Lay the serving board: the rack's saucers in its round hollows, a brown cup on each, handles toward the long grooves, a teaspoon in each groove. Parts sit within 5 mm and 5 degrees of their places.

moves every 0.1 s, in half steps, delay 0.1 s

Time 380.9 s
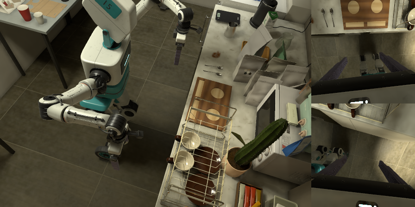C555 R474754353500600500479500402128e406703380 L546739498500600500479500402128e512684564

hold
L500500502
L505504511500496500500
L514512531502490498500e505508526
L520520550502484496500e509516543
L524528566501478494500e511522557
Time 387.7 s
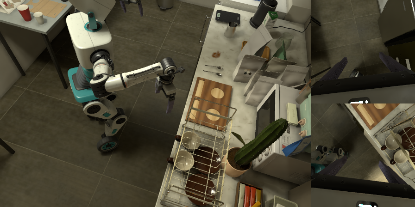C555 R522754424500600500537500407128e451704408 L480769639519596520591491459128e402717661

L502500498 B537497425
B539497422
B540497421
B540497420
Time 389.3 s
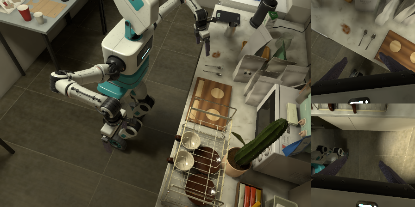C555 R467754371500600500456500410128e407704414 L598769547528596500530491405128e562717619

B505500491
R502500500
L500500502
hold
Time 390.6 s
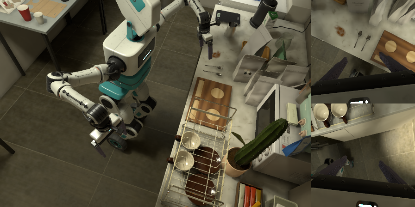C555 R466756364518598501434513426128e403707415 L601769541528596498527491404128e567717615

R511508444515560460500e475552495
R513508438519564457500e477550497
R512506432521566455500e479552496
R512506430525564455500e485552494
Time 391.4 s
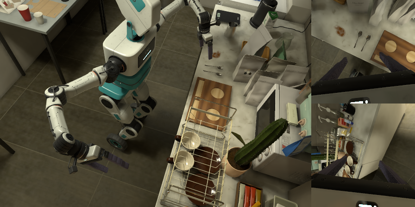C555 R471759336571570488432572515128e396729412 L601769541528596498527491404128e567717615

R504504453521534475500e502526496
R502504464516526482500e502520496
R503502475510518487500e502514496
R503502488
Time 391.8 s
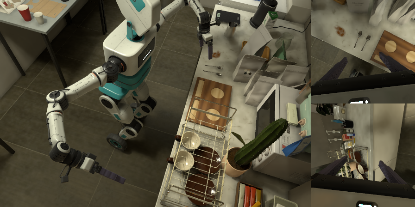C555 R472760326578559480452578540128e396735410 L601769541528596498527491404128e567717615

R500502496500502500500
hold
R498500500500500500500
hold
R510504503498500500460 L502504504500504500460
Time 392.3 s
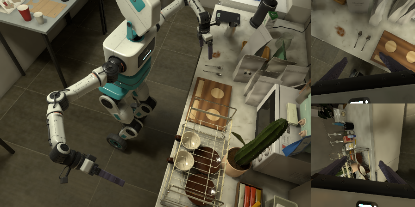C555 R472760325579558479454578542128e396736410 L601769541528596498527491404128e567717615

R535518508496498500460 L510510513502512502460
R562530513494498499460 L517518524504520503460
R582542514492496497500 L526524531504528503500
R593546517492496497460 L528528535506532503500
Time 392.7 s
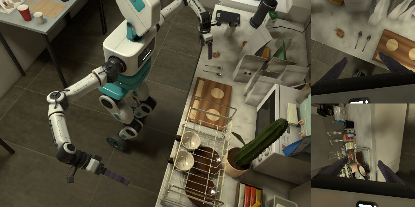C555 R479764327579557478454579540109e396737410 L603771544526596498519493402128e566720617

R597548518492496499460 L529528537506534503500
R597550518490496499460 L529528537506534503460
R595550519490496497460 L526528535506534503460
R595550519490496497470 L524524531506530501460
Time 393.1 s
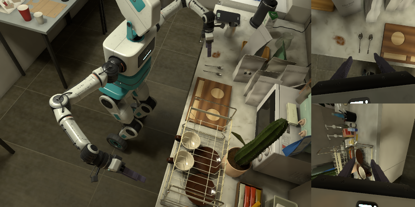C555 R500775330581554477454583532050e400738406 L609778552523597495493497400077e564726622

R595550517490496499500 L519518524504524502467
R597550516490496499500 L514512516502516502500
R596550514490498499500
R594550513490498497500 L500502502
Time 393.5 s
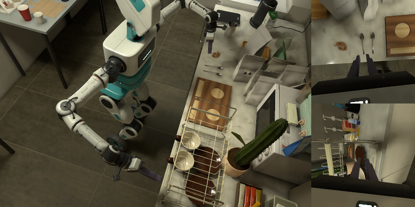C555 R522786334582551475454585524020e409740399 L613782558520598494474500403024e562729625

R594550511490496497500
R585546506490496499500
R564538500
R540524497496500500500
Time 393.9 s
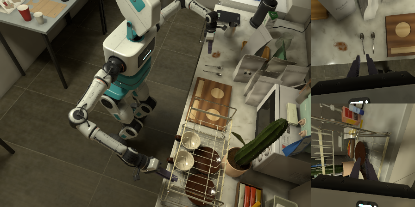C555 R542797337584548474455588516020e423745392 L614782558520598495474500403024e562730625

R518512496
hold
hold
hold
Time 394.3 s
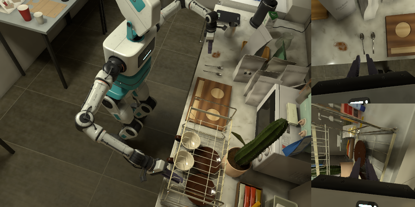C555 R548800336584548473454588515020e429747390 L613782558520598495474500403024e562730625

hold
R510514497
R519526494
R527528491
R531524490
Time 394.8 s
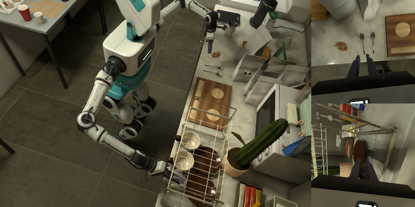C555 R550803336584548473454588515020e431749389 L613782558520598495474500403024e562730625

R531516492
R525510493
R519506492
R513506494e516500498
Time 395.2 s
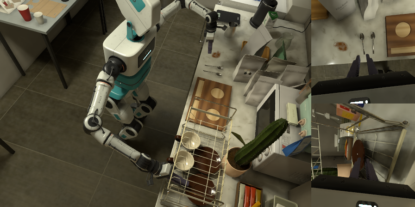C555 R557806334584548473454588515020e438752388 L614782558520598495474500403024e562730625

Re508500499
R502498498
hold
R500500500
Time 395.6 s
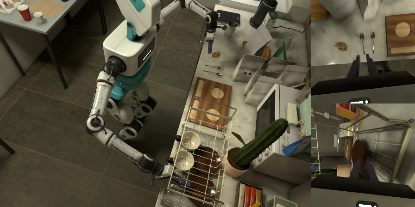C555 R558807333584548473454588515020e440753388 L614782558520598495474500403024e562729625

R500500500500500498480
R500500500
R502500498500500500500
R502500500
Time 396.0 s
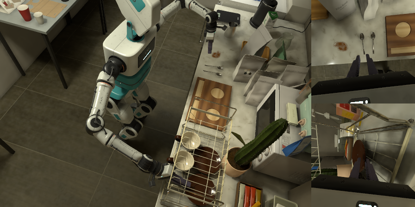C555 R558807333584547473455588515020e440753388 L613782558520598495474500403024e562729625

hold
hold
R500492498
R491482491500500498500
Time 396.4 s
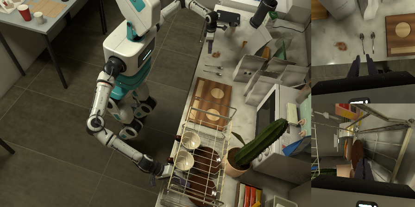C555 R559808333584548473454588515004e441753388 L614782558520598495474500403024e562729625

R482468486502498496500
R479446496503496492500
R481426512503492490500
R476428531503488492500
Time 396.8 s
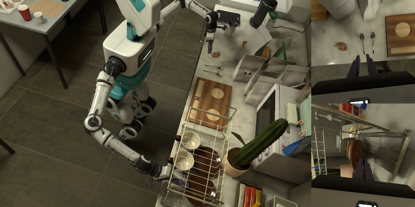C555 R556801331585546475456589516004e437752388 L614782558520598495474500403024e562729625

R468440548503486492500
R458456570502482496500
R452466588498476498500
R452478601498474500500
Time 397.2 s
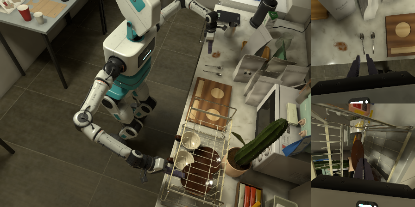C555 R548788341589543486459590513004e425746391 L614782558520598495474500403024e562729625

R452490605496472502500
R453496607496472502500e445472529
R453500607496472500500e449480530
R455504608496472500500
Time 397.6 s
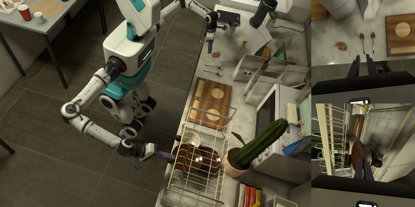C555 R537785364590544503456590501004e412739397 L614782558520598495474500403024e562730625

R457506610496474502500
R461510612496474502500
R463510611496472500500
R469510611496472500500e473504523
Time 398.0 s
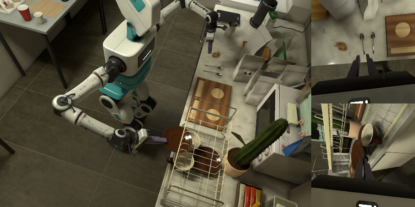C555 R528786388587546518455589489004e403734404 L614782558520598495474500403024e562729625

R475512612496474500500
R491514612496474500500
R508516612498476500500
R529514603500482500500
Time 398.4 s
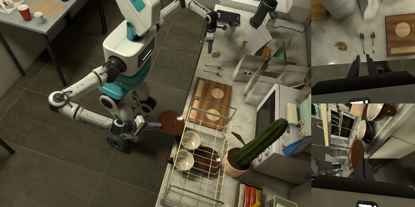C555 R522789413581548534458588477004e398734408 L613782558520598495474500403024e562729625

R546512593500486500500
R562512579500492500500
R571510570502496500500
R572506560
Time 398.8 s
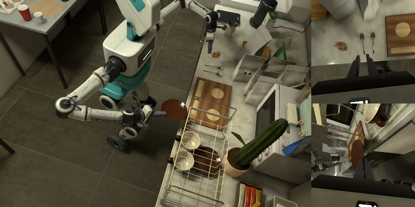C555 R532793433576550541459587471004e409737400 L613782558520598495474500403024e562729625

R567502552502502500500
R566502548502506500500
R571504550502506500500
R577504553504508500500
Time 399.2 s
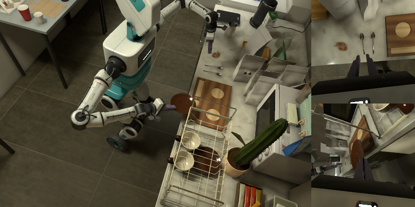C555 R547794445576550541458586472004e426748391 L613782558520598495474500403024e562729625

R583504554502512500500
R588504558502514500500
R592504559502514500500
R592506557502514500500
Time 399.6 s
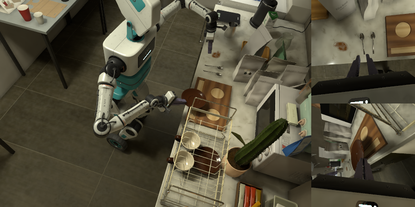C555 R565795458579550535455586477004e451765390 L613782558520598495474500403024e562729625

R592508557502516500500e621558550
R590508558502516500500e616548560
R590510558500518500500e609542571
R590512558500518500500e600534580
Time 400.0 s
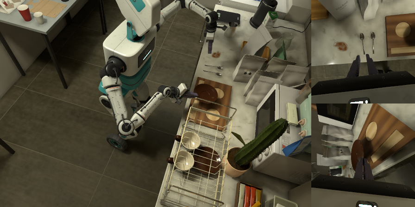C555 R585797471582551526452586484004e478779401 L614782558520598495474500403024e562730625

R587518556500518500500e589528584
R581524551500520500500e575524586
R561526537500516500500e551518570
R537526524500510500500e528512545
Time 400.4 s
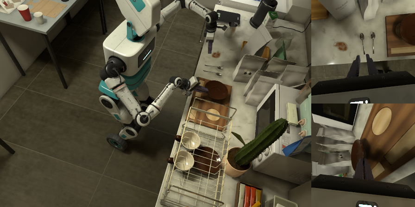C555 R604800484585551514450586492004e499785420 L614782558520598495474500403024e562729625

R519520510
R506510501498502498500
hold
hold
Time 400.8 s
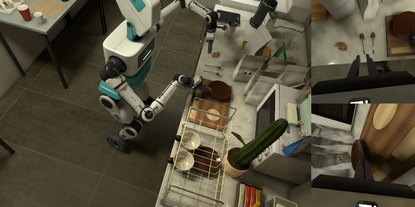C555 R609804487585551510449586494004e503787426 L614782558520598495474500403024e562729625

R498510498500500496500
R496518498497500494500
R494518499
R496512500
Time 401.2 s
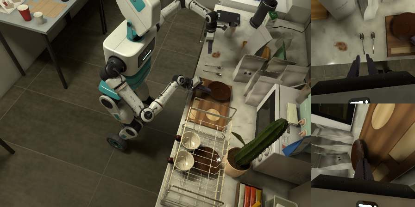C555 R609806487586550509451587493004e501789426 L614782558520598495474500403024e562729625

hold
R500504500500500500510
hold
hold
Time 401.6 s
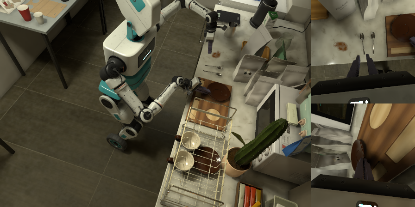C555 R608808487586550509451587493004e500790427 L614782558520598495474500403024e562729625

hold
hold
hold
hold
hold
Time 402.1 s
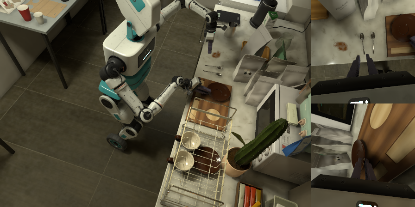C555 R609808487587549509451587493013e500790427 L613782558520598495474500403024e562729625

R475498497
R455488493
R447474482494494501500e477488460
R448464468486488502500e477470444
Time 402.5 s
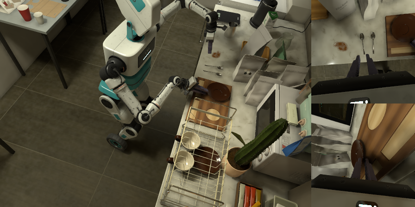C555 R602806486586549509451587492014e498791425 L613782558520598494474500403024e562729625

R441458449480484502500e467458429
R434456436476482503500e454446419
R431460426476480503500e437438415
R432466422476480503540e424436419
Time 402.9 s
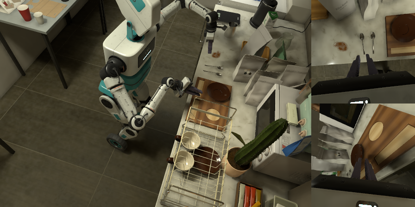C555 R588797474584552512452584473014e490782410 L614782558520598494474500403024e562729625

R434470417474480501540e412434426 L500500500
R436470417474478501540
R437472415476478503540
R439474413476478501540
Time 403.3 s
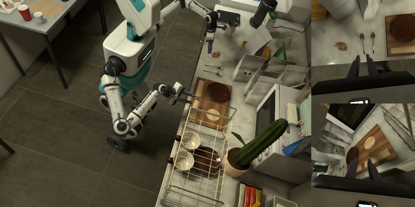C555 R573791456582556515457576450046e471768393 L614782558520598494474500403024e562729625

R439474411476478499540
R439478411474480501540
R444478408474480499529
R450480405473478497500
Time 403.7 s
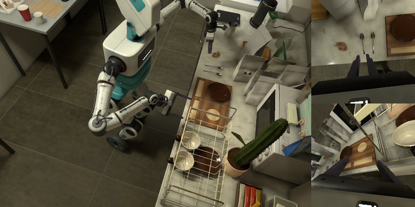C555 R560786437579559517467564431120e445753388 L613782558520598494474500403024e562729625

R458482400473476497500
R465484397471476495500
R469490395471478495500
R471496395473478495500
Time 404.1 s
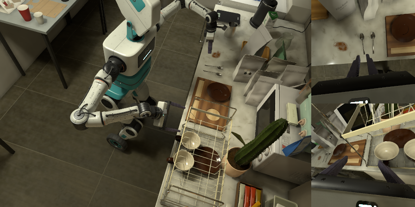C555 R551782414578560518482549415121e425745391 L614782558520598494474500403024e562729625

R475500394473478495500
R475504394473478495500
R477506394473478495500
R481508394471476495500
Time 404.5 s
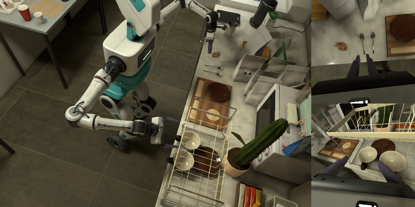C555 R545782390577560519499532405121e420742393 L614782558520598494474500403024e562729625

R483514395471476495500
R488520399471476495500
R496530414473478495500
R504538433477480495500e537514487
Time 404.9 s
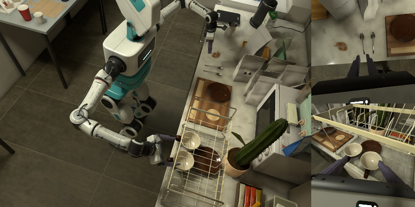C555 R542785368576561521518511402121e425745391 L613782558520598494474500403024e562729625

R511538458483486496500
R514530480490492499500
R509522493494498501500
hold
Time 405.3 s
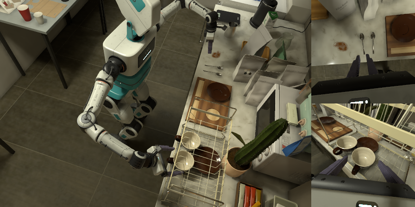C555 R544793360575562523528501404121e432748389 L614782558520598495474500403024e562729625

hold
hold
R513516506
R528532511
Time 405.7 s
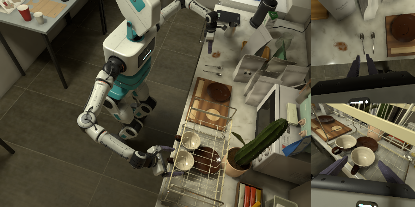C555 R545793360576562522527500404121e433748389 L614782558520598495474500403024e562729625

R536540512
R533538510
R529532507
R523524505
